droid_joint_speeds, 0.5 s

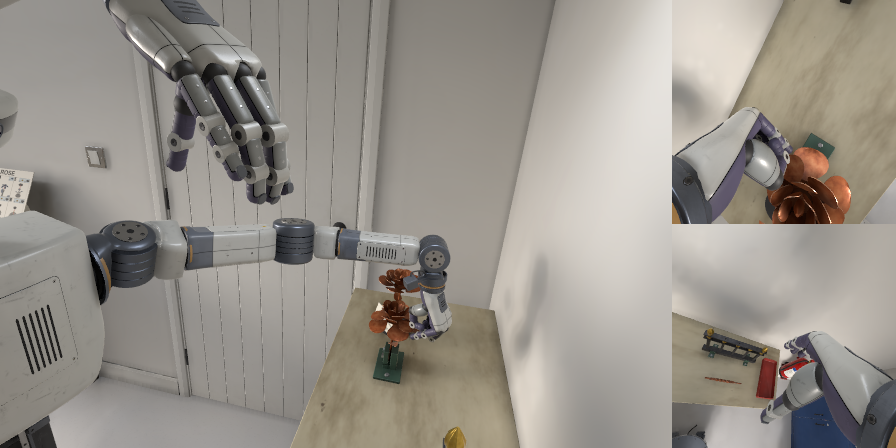R joints 149 -5 -97 48 -67 98 -128, 483 77 1526, 0 0 -100, 100 0 0, 96, tips 15 -12 123, 21 106 124, 4 106 125, -13 107 122, -28 104 102. L joints 70 65 -64 45 82 -85 -31, 497 653 993, -51 7 -86, -85 13 51, 0, tips 21 -44 80, 18 -47 124, 6 -44 74, -10 -40 66, -22 -39 60. Torso joints 765. Base. Camera 736 -167 1620, -46 80 -38, 86 51 4

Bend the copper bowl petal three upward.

[0.00, 0.00, 0.00, 0.00, 0.00, 0.00, 0.00, 0.00, 0.000, 0.000, 0.000, 0.000, 0.000, 0.000, 0.000, 0.000, 0.000, 0.000, 0.000, 0.000, 0.000, 0.000, 0.000, 0.21, 0.06, -0.14, 0.01, -0.04, -0.16, 0.67, 1.00, 0.000, 0.000, 0.000, 0.000, 0.000, 0.000, 0.000, 0.000, 0.000, 0.000, 0.000, 0.000, 0.000, 0.000, 0.000, 0.000, 0.000, 0.000, 0.000]
